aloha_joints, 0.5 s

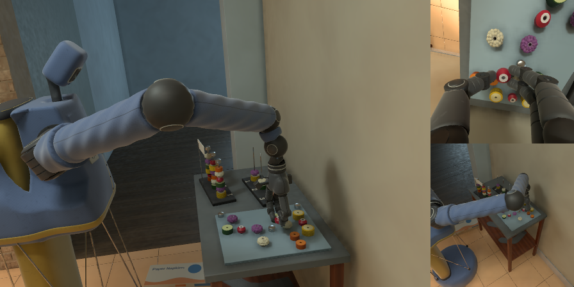R joints 117 38 -126 98 -69 17 48, 812 -292 92, 0 -1 -100, -15 99 -1, 21, tips 0 -23 175, 15 21 178, -15 21 178. Torso joints 613. Base. Camera 555 -1371 736, 5 95 -31, 99 -9 -9
[2.034, 0.657, -2.196, 1.703, -1.203, 0.302, 0.835, 0.14, 0.000, -0.023, 0.175, 0.015, 0.021, 0.178, -0.015, 0.021, 0.178, 0.613, 0.000, 0.000, 0.000]

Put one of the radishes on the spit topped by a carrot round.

[2.067, 0.504, -2.118, 1.657, -1.252, 0.392, 0.942, 0.04, 0.000, -0.016, 0.173, 0.015, 0.016, 0.176, -0.015, 0.016, 0.176, 0.612, 0.000, 0.000, -0.001]
